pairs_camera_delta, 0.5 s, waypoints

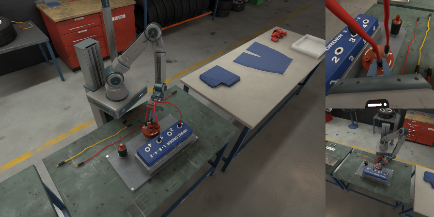R -73 73 1281, -26 97 -1, -95 -25 20, 14. Base. Camera 1117, 4 -70 -71

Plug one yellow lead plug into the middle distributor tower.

position x=+3 y=-6 z=+0 rotation rx=+0.1 ry=+0.1 rz=-0.1 grip=+10 | base forward=+0 left=+0 turn_left=+0.0
